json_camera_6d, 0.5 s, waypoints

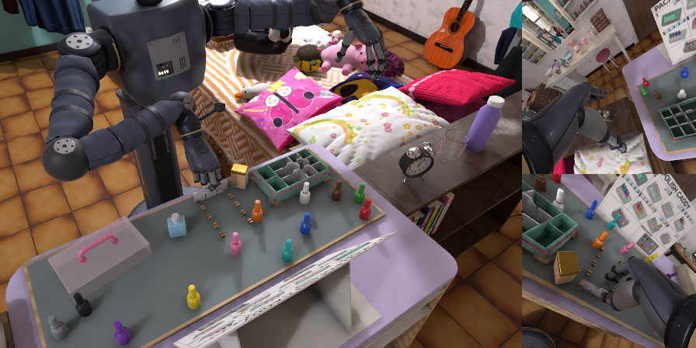R -141 22 1089, -3 73 68, 54 58 -61, 11, tips 15 34 124, 24 60 125, 6 60 125, -10 41 66, -22 39 59. L 251 -283 1033, -3 73 68, -67 -52 53, 96, tips 15 12 123, 21 -106 124, 4 -106 125, -13 -107 122, -28 -104 102. Base. Camera 831, 3 -73 -68
{"right": {"position": [-0.141, 0.022, 1.089], "rotation": [0.840, -0.353, 0.412, 0.542, 0.582, -0.606], "gripper": 0.011, "thumb": [0.015, 0.034, 0.124], "index": [0.024, 0.060, 0.125], "middle": [0.006, 0.060, 0.125], "ring": [-0.010, 0.041, 0.066], "little": [-0.022, 0.039, 0.059]}, "left": {"position": [0.251, -0.283, 1.033], "rotation": [-0.739, 0.447, -0.505, -0.673, -0.517, 0.528], "gripper": 0.096, "thumb": [0.015, 0.012, 0.123], "index": [0.021, -0.106, 0.124], "middle": [0.004, -0.106, 0.125], "ring": [-0.013, -0.107, 0.122], "little": [-0.028, -0.104, 0.102]}, "base": [0.000, 0.000, 0.000]}

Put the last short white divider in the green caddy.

{"right": {"position": [-0.141, 0.032, 1.097], "rotation": [0.840, -0.354, 0.411, 0.542, 0.581, -0.607], "gripper": 0.007, "thumb": [0.015, 0.038, 0.124], "index": [0.024, 0.057, 0.125], "middle": [0.006, 0.056, 0.125], "ring": [-0.010, 0.041, 0.066], "little": [-0.021, 0.039, 0.059]}, "left": {"position": [0.251, -0.283, 1.033], "rotation": [-0.739, 0.447, -0.505, -0.673, -0.517, 0.528], "gripper": 0.096, "thumb": [0.015, 0.012, 0.123], "index": [0.021, -0.106, 0.124], "middle": [0.004, -0.106, 0.125], "ring": [-0.013, -0.107, 0.122], "little": [-0.028, -0.104, 0.102]}, "base": [0.000, 0.000, 0.000]}
